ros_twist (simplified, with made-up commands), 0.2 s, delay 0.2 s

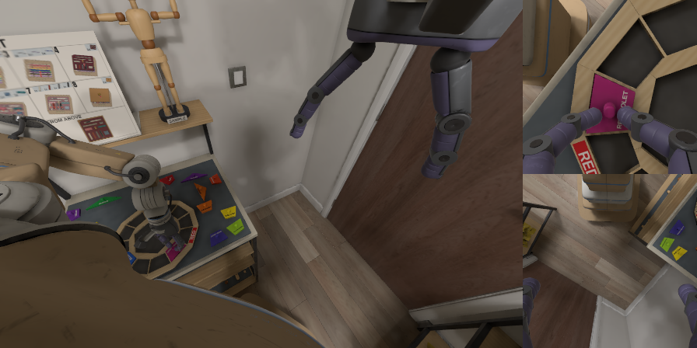R 283 24 530, 0 0 -100, 0 100 0, 126, tips 0 -74 146, 0 74 147. L 145 421 50, -18 -3 -98, -17 99 0, 14, tips 0 15 146, 0 -15 146. Base. Camera 86 43 651, 61 33 -72, 48 -88 0

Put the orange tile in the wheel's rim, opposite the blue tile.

right_twist: {linear: {x: 0.002, y: -0.001, z: -0.001}, angular: {x: 0.00, y: 0.00, z: 0.00}}
right_gripper: {position: 0.126}
right_thumb: {thumb_x: 0.000, thumb_y: 0.000, thumb_z: 0.000}
right_index: {index_x: 0.000, index_y: 0.000, index_z: 0.000}
left_twist: {linear: {x: 0.237, y: 0.048, z: 0.044}, angular: {x: 0.00, y: -0.06, z: 0.35}}
left_gripper: {position: 0.031}
left_thumb: {thumb_x: 0.000, thumb_y: 0.000, thumb_z: 0.000}
left_index: {index_x: 0.000, index_y: 0.000, index_z: 0.000}
cmd_vel: {linear: {x: 0.000, y: 0.000}, angular: {z: 0.00}}
